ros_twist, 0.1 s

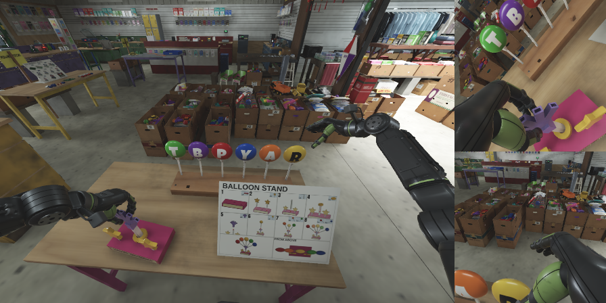R 693 -310 330, 17 58 -80, 99 -11 13, 96, tips 15 -12 123, 21 104 125, 4 106 125, -13 107 121, -29 104 102. L 350 368 205, -5 6 -100, -97 24 6, 22, tips 15 -28 125, 24 -65 126, 6 -65 125, -10 -42 58, -22 -41 53. Base. Camera 108 7 698, 77 6 -63, 8 -100 0

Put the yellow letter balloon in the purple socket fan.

right_twist: {linear: {x: 0.006, y: 0.002, z: -0.025}, angular: {x: 0.00, y: 0.00, z: 0.00}}
right_gripper: {position: 0.095}
right_thumb: {thumb_x: 0.000, thumb_y: 0.081, thumb_z: 0.004}
right_index: {index_x: -0.001, index_y: -0.069, index_z: 0.001}
right_middle: {middle_x: 0.002, middle_y: -0.064, middle_z: -0.002}
right_ring: {ring_x: -0.001, ring_y: -0.074, ring_z: -0.007}
right_little: {little_x: 0.005, little_y: -0.050, little_z: 0.023}
left_twist: {linear: {x: -0.006, y: 0.001, z: 0.019}, angular: {x: 0.00, y: 0.00, z: 0.00}}
left_gripper: {position: 0.022}
left_thumb: {thumb_x: 0.000, thumb_y: 0.000, thumb_z: 0.000}
left_index: {index_x: 0.000, index_y: 0.000, index_z: 0.000}
left_middle: {middle_x: 0.000, middle_y: 0.000, middle_z: 0.000}
left_ring: {ring_x: 0.000, ring_y: 0.000, ring_z: 0.000}
left_little: {little_x: 0.000, little_y: 0.000, little_z: 0.000}
cmd_vel: {linear: {x: 0.000, y: 0.000}, angular: {z: 0.00}}
